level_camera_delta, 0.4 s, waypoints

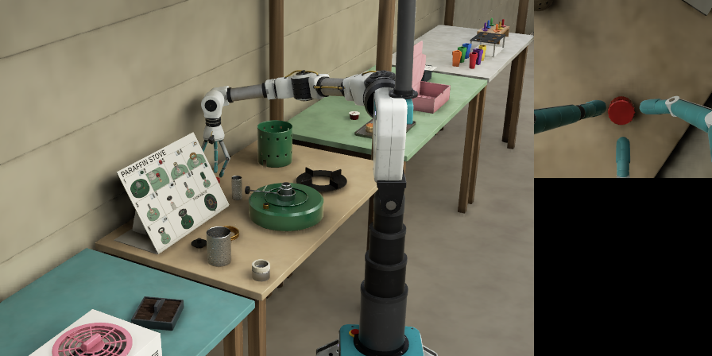R -214 1245 2811, 0 100 0, -85 0 53, 42, tips 0 -27 200, 24 14 200, -24 14 200. Base. Camera 1288, 0 41 91, 100 1 0

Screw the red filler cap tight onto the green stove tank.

R502527501500500500483t500510500i492495500m508495500 B500500500
